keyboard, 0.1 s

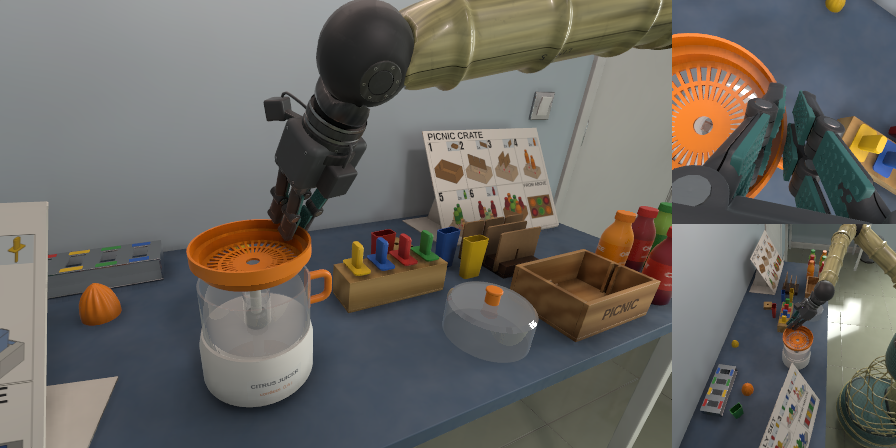R -57 174 441, -36 84 41, 75 0 66, 11. Base. Camera 382, 1 38 92, 100 -3 0

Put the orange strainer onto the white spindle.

> x10
